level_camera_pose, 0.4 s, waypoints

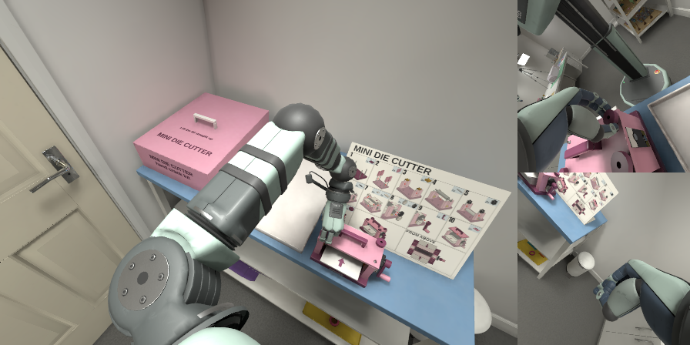R 513 513 -218, 0 100 -1, 55 1 83, 0, tips 18 37 68, 15 38 104, 5 37 62, -9 34 56. L 193 632 362, 2 100 0, 22 -1 98, 21, tips 12 -23 104, 20 -58 105, 5 -55 105, -9 -36 47. Base. Head 54 46. Camera 756, 0 72 70, 100 0 0
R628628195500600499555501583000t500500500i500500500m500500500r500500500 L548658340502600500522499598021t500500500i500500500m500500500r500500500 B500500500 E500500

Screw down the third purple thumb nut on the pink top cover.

Rt501500500i499501500 L548658340501600500551500586024t500501500i500498500m500498500r500501500
